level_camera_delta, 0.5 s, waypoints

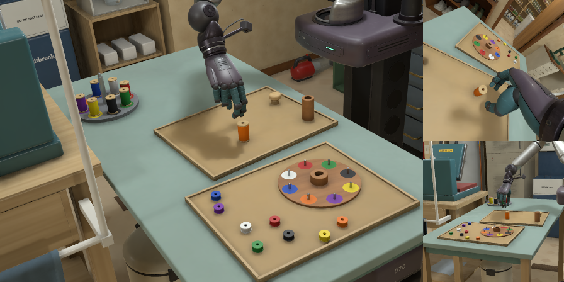R -5 625 1211, -1 100 0, 37 0 -93, 36, tips 15 21 124, 24 73 125, 6 73 125, -10 40 66, -21 39 59. Base. Camera 1501, -5 51 86, 100 10 0

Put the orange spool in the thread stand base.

R519515491500498499501t500499500i500500500m500500500r500500499l500501499 B500500500
